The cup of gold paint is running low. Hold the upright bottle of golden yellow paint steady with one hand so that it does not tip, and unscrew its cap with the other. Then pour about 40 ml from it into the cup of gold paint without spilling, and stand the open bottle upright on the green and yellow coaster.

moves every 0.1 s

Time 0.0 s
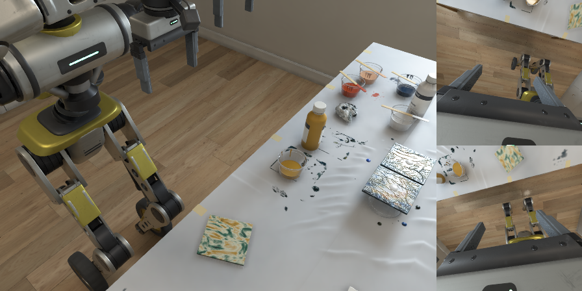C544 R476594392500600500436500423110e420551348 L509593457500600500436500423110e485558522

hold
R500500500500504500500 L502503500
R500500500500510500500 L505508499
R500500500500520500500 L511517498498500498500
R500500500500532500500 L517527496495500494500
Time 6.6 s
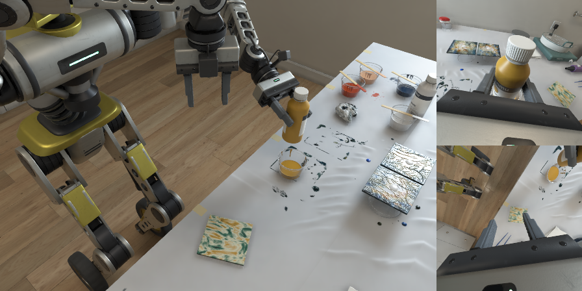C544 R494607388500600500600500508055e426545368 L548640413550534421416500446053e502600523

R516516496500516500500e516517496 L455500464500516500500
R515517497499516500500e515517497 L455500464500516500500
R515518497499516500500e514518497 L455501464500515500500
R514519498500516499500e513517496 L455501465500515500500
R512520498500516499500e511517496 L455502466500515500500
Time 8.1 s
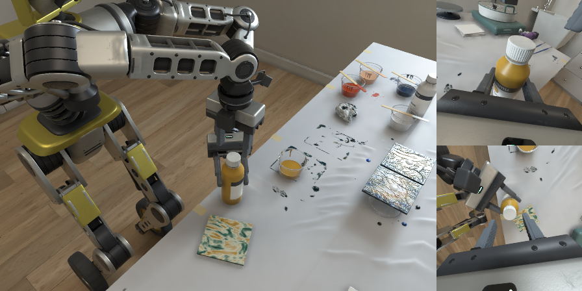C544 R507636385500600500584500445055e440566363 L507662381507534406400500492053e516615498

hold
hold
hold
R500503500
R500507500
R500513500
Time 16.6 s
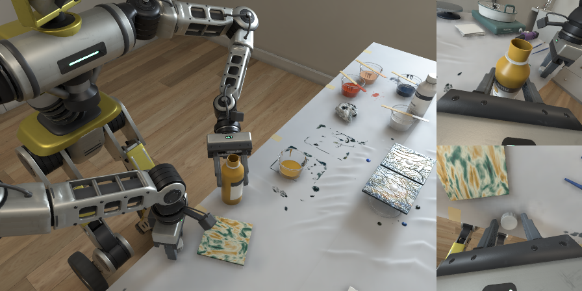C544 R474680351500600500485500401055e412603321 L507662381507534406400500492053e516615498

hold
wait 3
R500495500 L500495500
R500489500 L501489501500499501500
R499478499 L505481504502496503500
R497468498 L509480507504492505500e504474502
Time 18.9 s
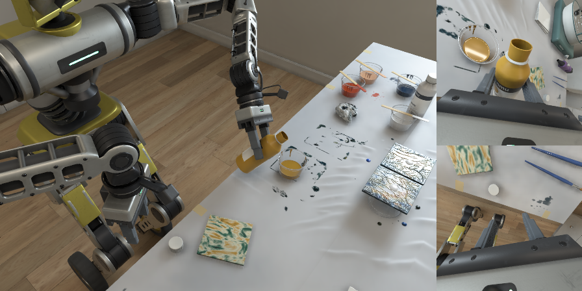C544 R459650344500600500485500401055e394588314 L529661403524570433447451430053e514597507

L503505505500498510500
L502504503500498506500
L501502502500499504500
hold
hold
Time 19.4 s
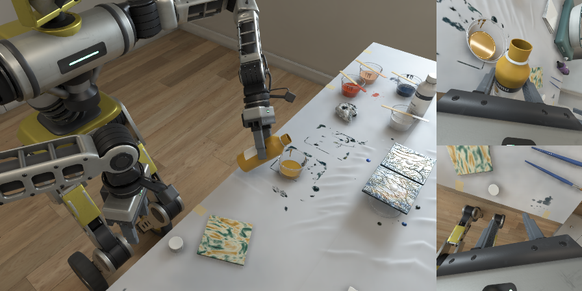C544 R459650344500600500485500401055e394588314 L530663404517573434455446429053e513597508

hold
hold
hold
hold
hold
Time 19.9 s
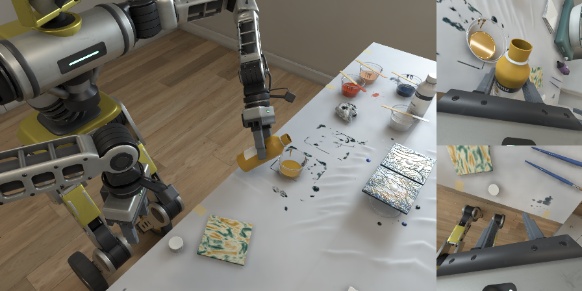C544 R459650344500600500485500401055e394588314 L530663404517573434455446429053e513597508

hold
hold
hold
hold
hold
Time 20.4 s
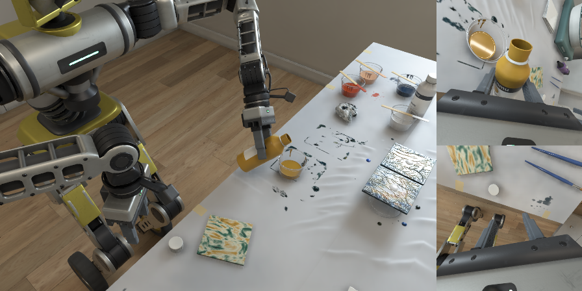C544 R459650344500600500485500401055e394588314 L530663404517573434455446429053e513597508

hold
hold
hold
hold
hold
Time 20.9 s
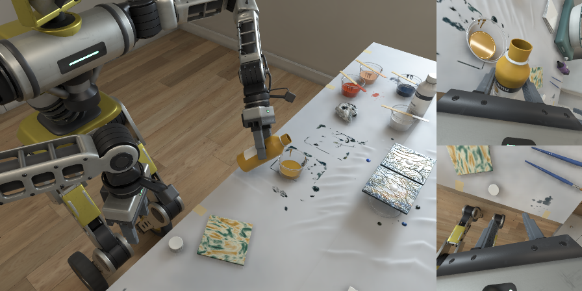C544 R459650344500600500485500401055e394588314 L530663404517573434455446429053e513597508

L499500500500500504500
L499500500500500508500
L498499500500500512500
L498499500500500516500
L498498500500500517500
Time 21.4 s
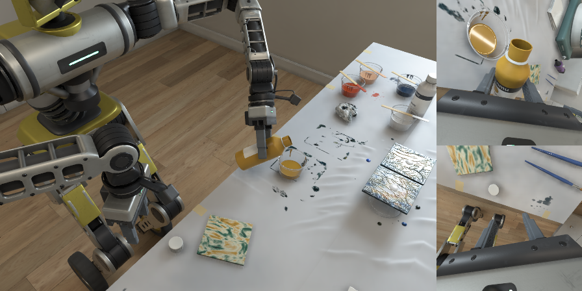C544 R459650344500600500485500401055e394588314 L530663405505575434465439429053e514596507

L498497500499500517500
L498496500499499518500
L498495500500499518500
L498494499500500518500
L498494499499500517500
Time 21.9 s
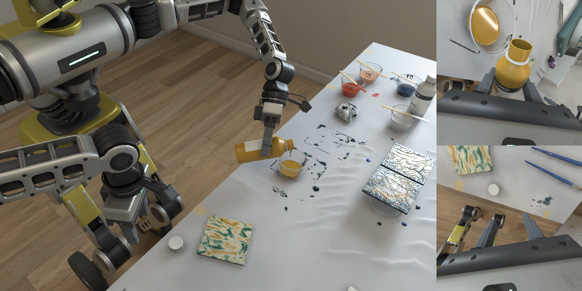C544 R459650344500600500485500401055e394588314 L529661404481572434486431429053e515597505

L498495500499500515500
L499495500500500512500
L500496500500500508500
L500498500500500505500
L500499500500500503500
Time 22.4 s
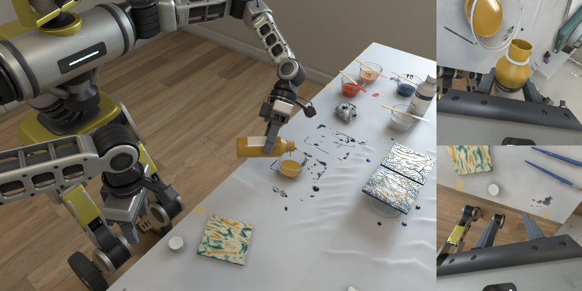C544 R459650344500600500485500401055e394588314 L528659404467567433500429429053e516599503

L500499500500500502500
L500499500500500502500
L500499500500500502500
L500499500
hold
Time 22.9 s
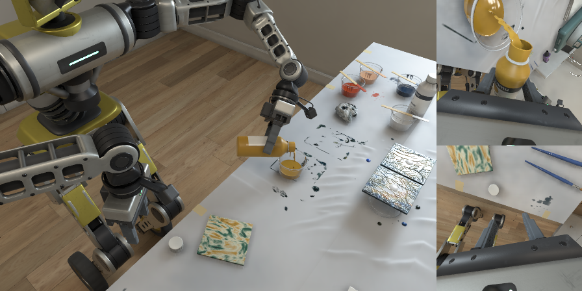C544 R459650344500600500485500401055e394588314 L528659404465566433502429429053e516599502

hold
hold
hold
hold
L500499500500500501500
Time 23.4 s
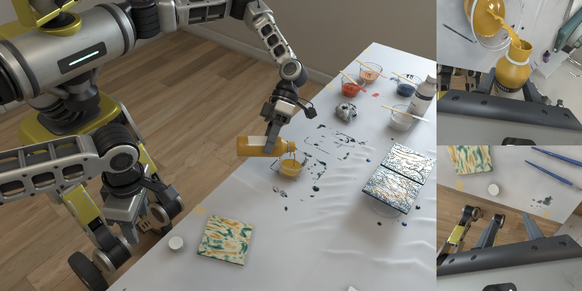C544 R459650344500600500485500401055e394588314 L528659404465566433502429429053e516599502

hold
L500499500500500501500
L500499500500500502500
hold
hold
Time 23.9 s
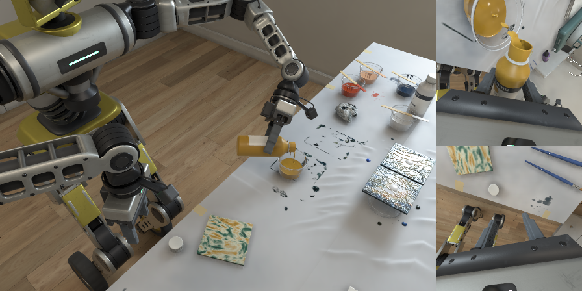C544 R459650344500600500485500401055e394588314 L528658404463565433504430429053e517599501

L500499501500500501500
hold
L500499500500500501500
hold
hold
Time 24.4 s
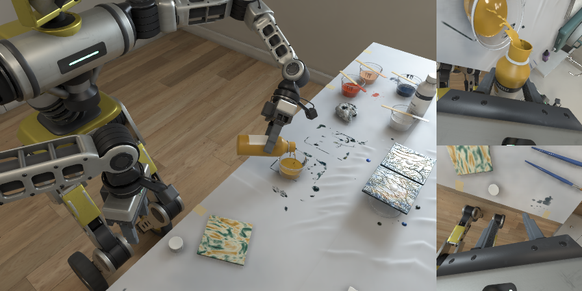C544 R459650344500600500485500401055e394588314 L528658404462565434505430429053e517600501

L500500500
hold
hold
hold
hold
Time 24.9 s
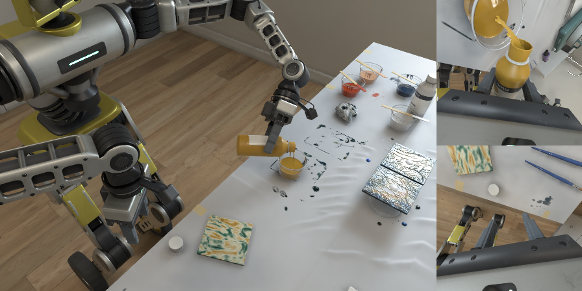C544 R459650344500600500485500401055e394588314 L528658404462565434505430429053e517600501

hold
hold
hold
hold
hold
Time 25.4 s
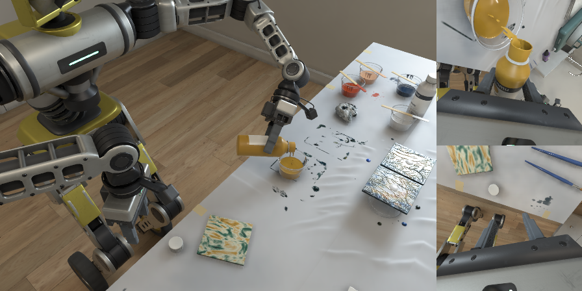C544 R459650344500600500485500401055e394588314 L528658404462565434505430429053e517600501

hold
L500501500500500496500
L500503500500500492500
L500504500500500487500
L501505501500500483500
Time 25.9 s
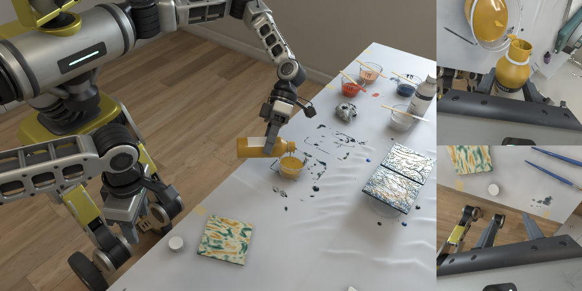C544 R459650344500600500485500401055e394588314 L528659404470568434497430429053e516599503

L501505501500500481500
L501505501500500481500
L502505500500500481500
Re500501500 L502504500500500481500e498492503
L502502500500500481500
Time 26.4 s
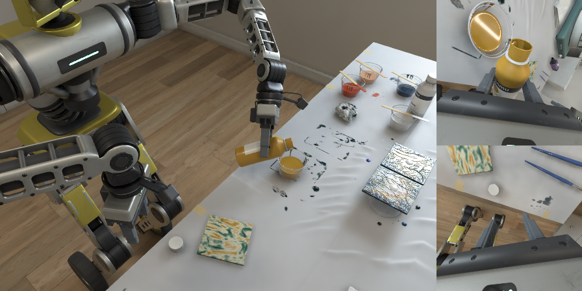C544 R459650344500600500485500401055e394588314 L529662405496575434472435429053e514596507

L501501499501501481500
L499501497501502481500
L496499493500503481500
L491497489499506482500
L488495485499508483500
